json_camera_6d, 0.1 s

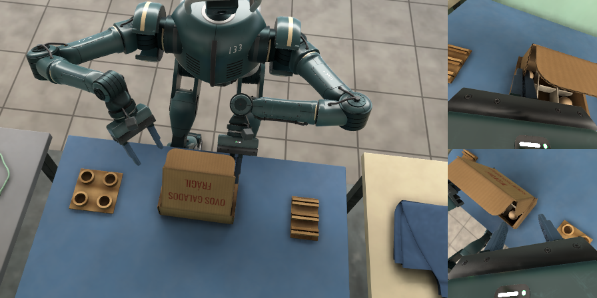R -203 9 1114, 35 77 54, -74 58 -35, 65. L 28 85 1168, -10 99 8, -99 -10 -2, 2. Base. Camera 1189, 4 -47 -88
{"right": {"position": [-0.203, 0.009, 1.114], "rotation": [0.580, 0.278, -0.766, -0.737, 0.578, -0.349], "gripper": 0.065}, "left": {"position": [0.028, 0.085, 1.168], "rotation": [0.011, 0.086, -0.996, -0.995, -0.101, -0.020], "gripper": 0.002}, "base": [0.000, 0.000, 0.000]}

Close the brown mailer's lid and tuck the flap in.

{"right": {"position": [-0.202, 0.009, 1.106], "rotation": [0.675, 0.253, -0.693, -0.637, 0.674, -0.374], "gripper": 0.065}, "left": {"position": [0.028, 0.085, 1.168], "rotation": [0.013, 0.084, -0.996, -0.995, -0.101, -0.021], "gripper": 0.003}, "base": [0.000, 0.000, 0.000]}
